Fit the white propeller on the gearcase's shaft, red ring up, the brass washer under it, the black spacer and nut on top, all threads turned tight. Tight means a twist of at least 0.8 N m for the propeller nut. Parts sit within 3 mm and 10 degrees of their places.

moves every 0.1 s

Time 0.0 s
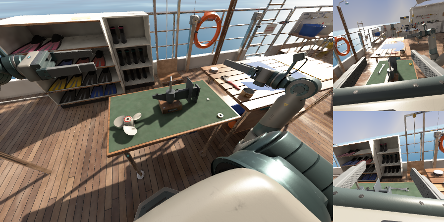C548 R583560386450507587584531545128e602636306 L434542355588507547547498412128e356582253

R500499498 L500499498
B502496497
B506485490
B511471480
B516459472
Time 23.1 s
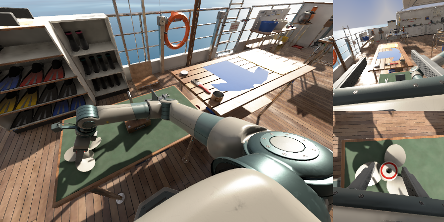C548 R395636306449585486474500596076e505601346 L401512353588507547547498412128e353560255

hold
hold
hold
R501499499500500500466
hold
hold
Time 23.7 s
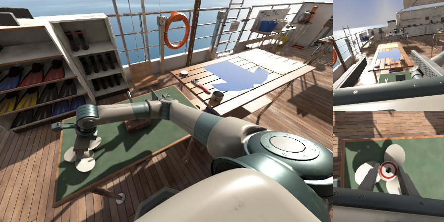C548 R395635306449585486474500596051e505601347 L401512353588507547547498412128e353560255

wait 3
R502497500
R502488501
R504476502
R508458506500501501500
R515446511500503501500
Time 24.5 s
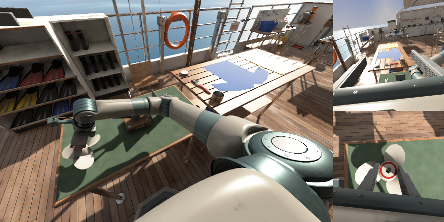C548 R397627308449585486474500597051e505597348 L401512353588507547547498412128e353560255

R521439518500506500500
R525438522500507500500
R528439525501509500500
R529441527501509500500
R530441528500509500500
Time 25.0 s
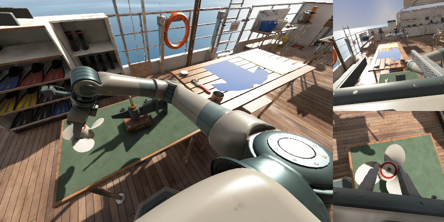C548 R407601318448585493486499599051e509582357 L401512353588507547547498412128e353560255

R530442529500509500500
R531443531500510500500
R532444532500510500500
R534447534500510501500
R537451537500509501500
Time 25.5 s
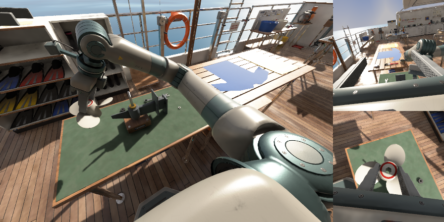C548 R421577332448585500501500600051e518566364 L401512353588507547547498412128e353560255

R541457540500509501500
R544464543500510501500
R546473546501510501500
R547481546501509501500e555484509
R546490544500507501500e559489507
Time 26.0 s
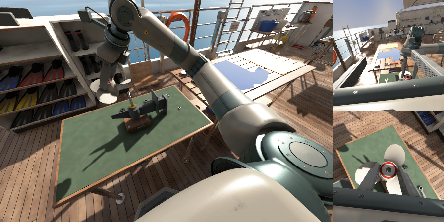C548 R440565352448585508515500599051e538558369 L400512352588507547547498412128e353560255

R542497539
R532504529500502500500
R521507519
R511506509
hold
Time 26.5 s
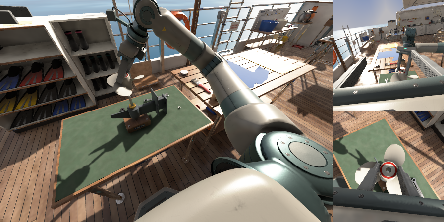C548 R451567362448585509517500598051e554558369 L400511353588507547547498412128e353559255

hold
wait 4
R500497498
hold
hold
hold
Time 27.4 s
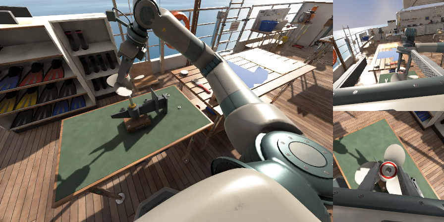C548 R451567362448585509518500598051e554558370 L400511353588507547547498412128e353559255

R501502499
R501506499
R502509499
R502510499
R502510499
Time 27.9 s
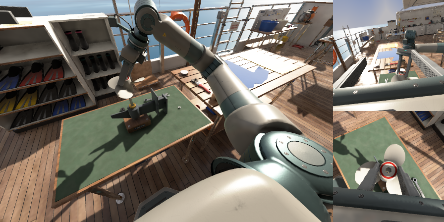C548 R451571362448585509517500598051e555560369 L400511353588507547547498412128e353559255

R501510499
R501511498
R501513498
R501514499
R501514499
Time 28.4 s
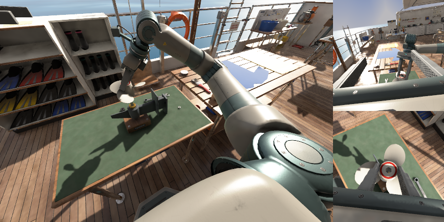C548 R451577362448585509518500598051e557564369 L400511353588507547547498412128e353559255

R501516499
R501517499
R501522499
R502527499
R502526499
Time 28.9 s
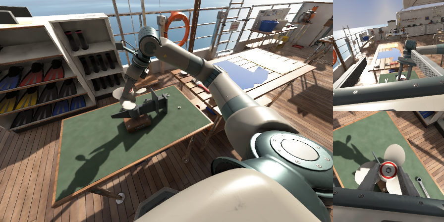C548 R451588362448585509517500598051e559570368 L400511353588507547547498412128e353559255

R501522499
R501516499
R501511499
R501505499
hold
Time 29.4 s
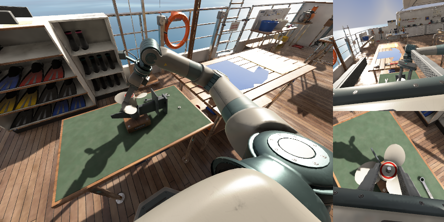C548 R451595362448585509517500598051e561575367 L400511353588507547547498412128e353559255

hold
hold
R501499499500501500525 L503513503499500501460
R502497499 L506529507498499502460
R507490498 L509548512496498506460e501515499
R515483498 L510559516493497509460e501513498
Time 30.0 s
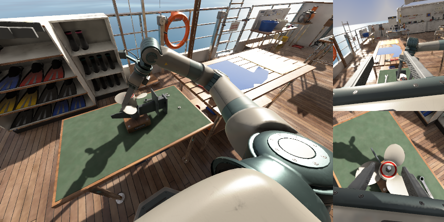C548 R452593362448585510518500598076e562575367 L402523356587512548549497413071e353563255

R529476499 L510566517491496513500e501508500
R543474500501499500460 L511569517489496514500e502507501
R553479505503494497500 L510569517489495515500
R556488508505489494500 L510569518489495515500
R553497511506485491500 L509569518489495515500
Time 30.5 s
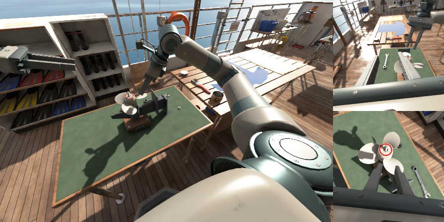C548 R472586364451586509510495599036e577569365 L406555364578538550555495417055e353567254

R548504513507483489500 L509569518489495515500
R544509515507482489500 L508568517489494515500
R541512517507481489500 L508568517489494515500
R540515518506481489500 L507568516489493515500e510503516
R538517519506481489500 L508568516489493515500e512502519
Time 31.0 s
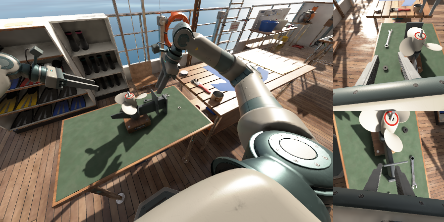C548 R491590372463593506480485597036e590567361 L410586373562562547564494423055e356570260

R536520520505480489500 L507567516490493515500e514503521
R535521520505480489500 L507567516490493515500e517504524
R533524519504480489500 L507567516490494515500e521506527
R532526519504480489500 L507566516490494514500e524508528
R530528518504480489500 L507563515493495512500e524512526
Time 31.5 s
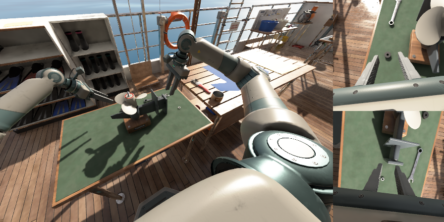C548 R506601381477597503449485585036e597567358 L413617380542581541572498430055e364572269

R529529518503480490500 L508558514495496509500e523515522
R527531517502480490500 L507547512
R526532516502479490500 L507534510
R524533516501479490500 L505519506
R523534516501480490500
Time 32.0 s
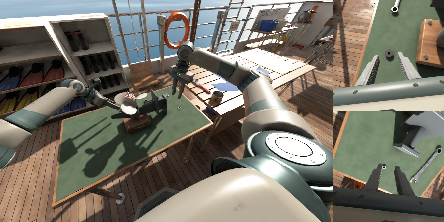C548 R518616389492600501423493564036e599570356 L416634385536585539573500432055e371578276

R521538516500482491500
R519541515500486493500 L500499498
R514537511500492496500
R509531507
R504517503501499500500
